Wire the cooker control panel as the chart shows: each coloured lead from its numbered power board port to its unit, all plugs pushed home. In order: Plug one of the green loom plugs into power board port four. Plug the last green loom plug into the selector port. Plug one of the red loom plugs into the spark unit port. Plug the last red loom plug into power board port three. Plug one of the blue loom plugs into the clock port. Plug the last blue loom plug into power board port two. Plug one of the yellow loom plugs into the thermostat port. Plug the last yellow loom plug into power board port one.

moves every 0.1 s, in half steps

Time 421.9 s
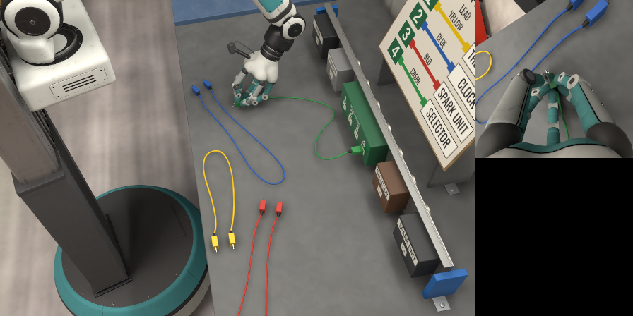C553 R488749490448582476574557535017t500483646i513496648m510512646r489512645l487496647e463615489

Rt500508496i489503492m493492495r507493496l510503493
R497500497t500506498i491502495m494494497r505496498l508502496
R499494498r505496497l507502496
R499482498t500506497i491503495m494494496r505496497l508502496
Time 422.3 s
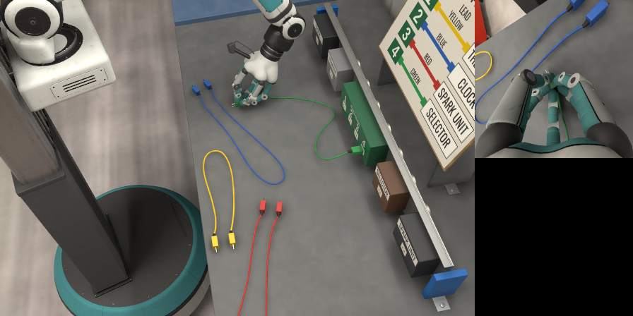C553 R488749490448582476574557535014t500484646i512496647m509511646r490511646l487496646e463615489

R498472499t500506497i489503494m493493495r506494496l510503495
R498466499t500507497i488504493m492492494r507493495l511503494
R498464499t500506497i487504492m492492494l512504493
R499470498r508494495
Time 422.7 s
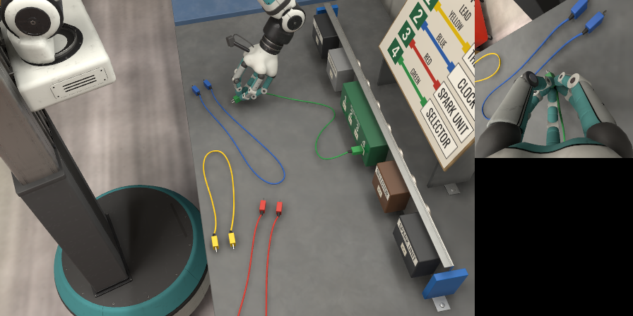C553 R488742490449582476575557535008t500490644i511497646m508509645r490509645l487496646e460609488

R499478498m492492494l512504493
R499486498
hold
hold
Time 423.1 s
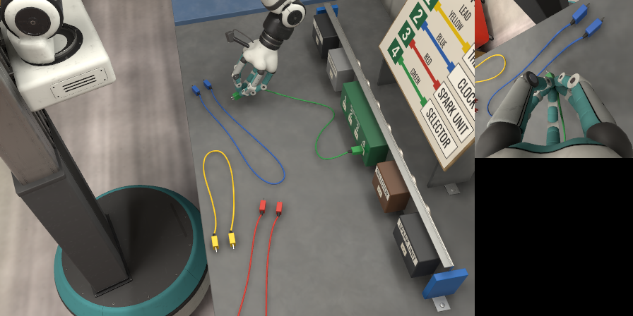C553 R488739490449582476575557535006t500490643i511497646m508507645r491509645l488496646e460607488

R498498499m493494495
hold
Rr507494495
Rl512503493
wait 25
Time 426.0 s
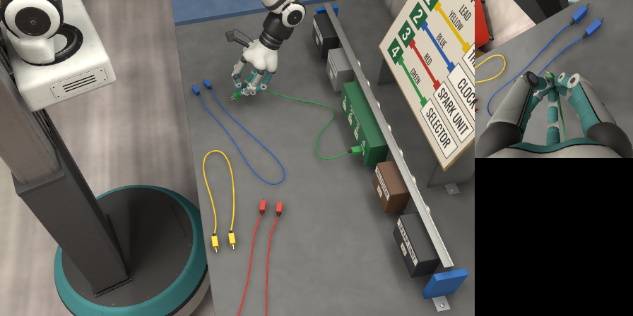C553 R488739490448582476575557535006t500490643i511497646m508507645r491509645l488496646e459607488

R499490498498484499500
R499484498498470501500
R498480499495464503500
R499482496493464502500
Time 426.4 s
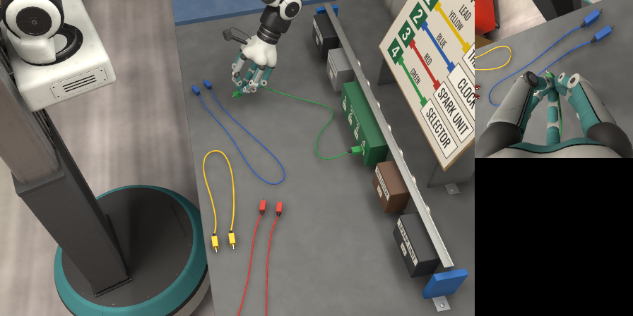C553 R488736489453581465567558546006t500490643i511497646m508507645r491509645l488496646e458605491

R502480494493464502500
R503480490493464502500
R504482487493464504500
R505484485492464506500
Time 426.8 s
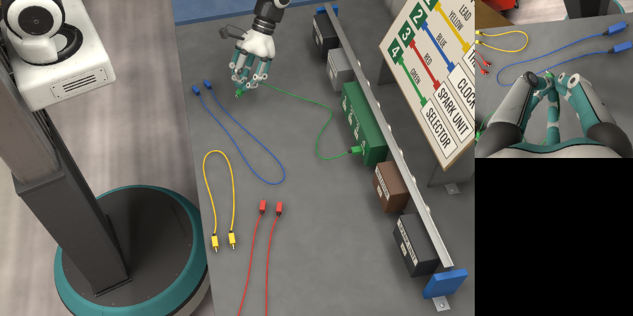C553 R489732487463578450551562559006t500490643i511497646m508507645r491509645l488496646e455603495

R507482483492464506500
R508482481492464506500
R509482478489464507500
R511484476489464509500
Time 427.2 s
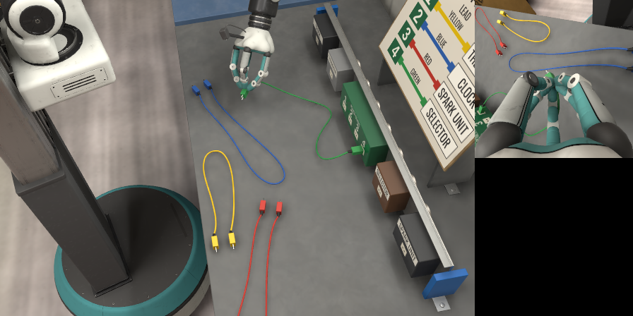C553 R492729483475573436530569566006t500490643i511497646m508507645r491509645l488496646e452601498

R514486473489466509500
R516486469489466509500
R516486467486466511500
R519486466486466511500
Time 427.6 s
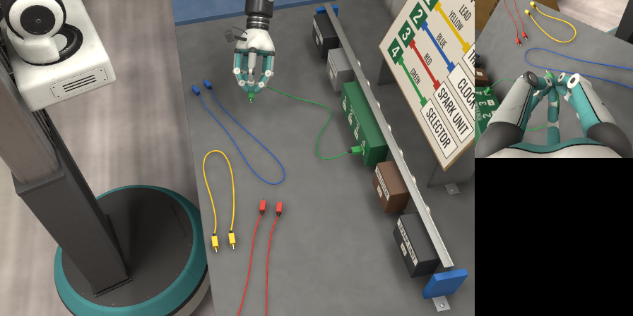C553 R496726477488565425507576565006t500490643i511497646m508507645r491509645l488496646e452600499

R519488464486468512500
R520488460486468512500
R523488457485470514500
R526490454485470514500
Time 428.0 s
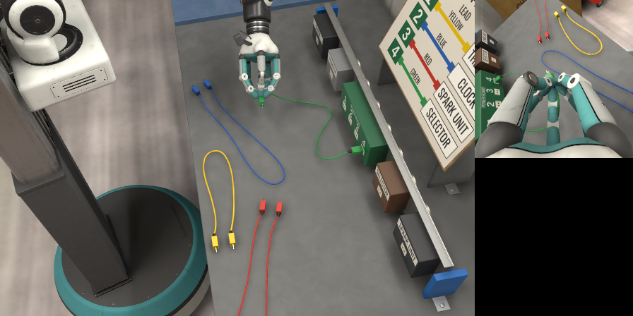C553 R501723468500556417484582555006t500490643i511497646m508507645r491509645l488496646e452601498

R529492452483470516500
R529492450483470516500
R530492448483472516500
R531494445482472518500
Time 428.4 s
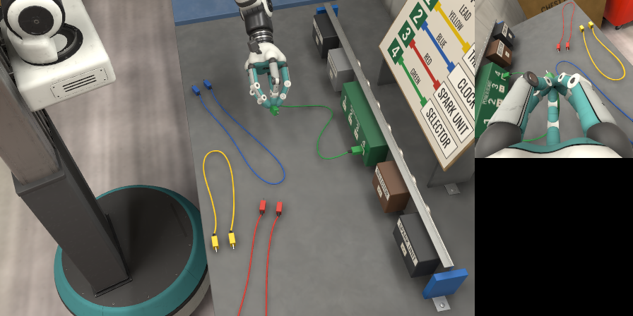C553 R508721457513546412464584539006t500490643i511497646m508507645r491509645l488496646e455603495

R534496443482472518500
R536496442482474518500
R536498442480474519500
R539500441480474519500
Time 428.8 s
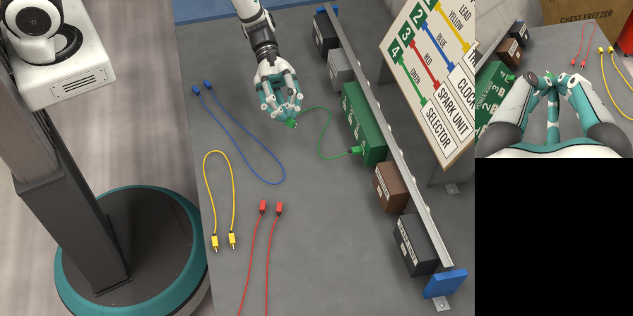C553 R517720445524537410445582518006t500490643i511497646m508507645r491509645l488496646e459606489

R539502439482474520500
R539502439482474520500
R539504441480476519500
R539508441478476518500
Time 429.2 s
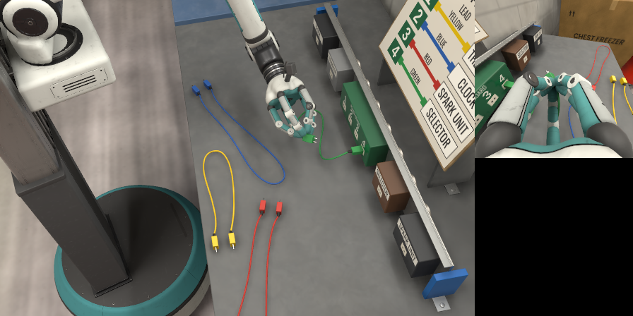C553 R526721432536528411432573495006t500490643i511497646m508507645r491509645l488496646e463610481

R541508441478476518500
R538510443480476519500
R537512446480476519500
R536514448478476518500
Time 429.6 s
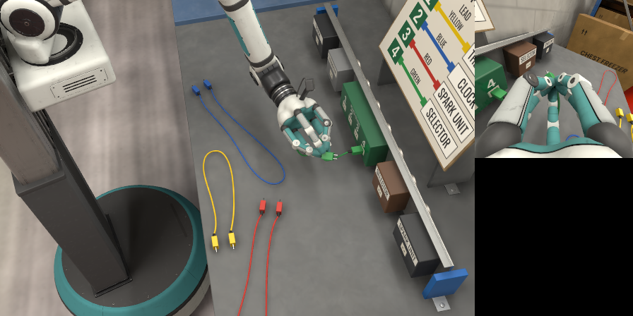C553 R535723420548520415425560472006t500490643i511497646m508507645r491509645l488496646e466617471

R535516452478476518500
R535516454478476516500
R531520459478476516500
R530522463476476516500
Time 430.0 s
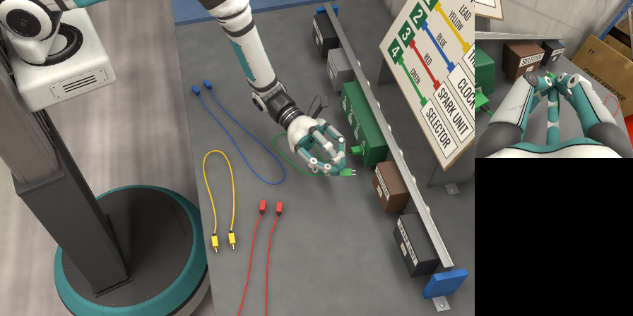C553 R544728410560514421425542450006t500490643i511497646m508507645r491509645l488496646e469624462

R528522469476474516500
R525522472476474518500
R521524479476476516500
R517526484479478515500
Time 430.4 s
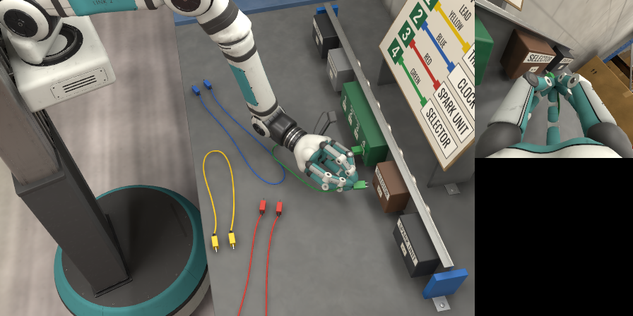C553 R550733405572509431431522431006t500490643i511497646m508507645r491509645l488496646e469632453

R514522489482480511500
R510516495484484510500
R505512497488488507500
R502510499490490505500
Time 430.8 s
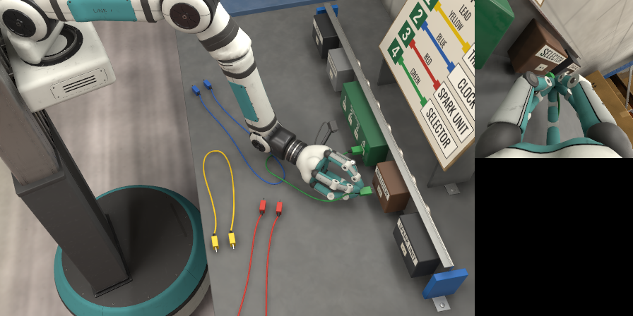C553 R553737403579507439439508421006t500490643i511497646m508507645r491509645l488496646e469637448

R501506498
R500502500498496501500
hold
hold
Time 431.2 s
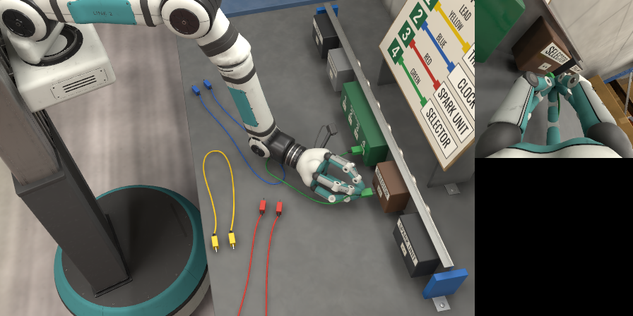C553 R554739403581507442442504419006t500490643i511497646m508507645r491509645l488496646e469639447

hold
hold
hold
hold
hold
R498496501
hold
hold
R498498501
hold
R498498501
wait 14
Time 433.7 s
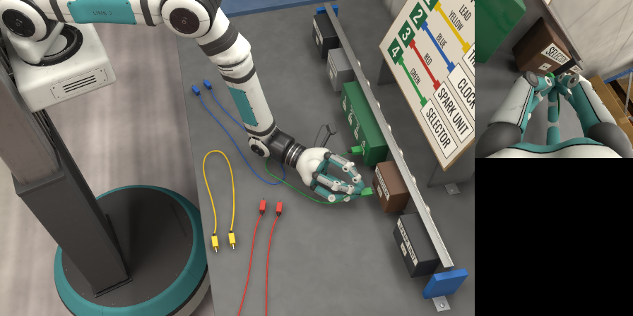C553 R554738403581507442442505419006t500490643i511497646m508507645r491509645l488496646e469638447

R504498501499504502500
R508498500499506504500
R510498503t500502499
R506498502500502500500
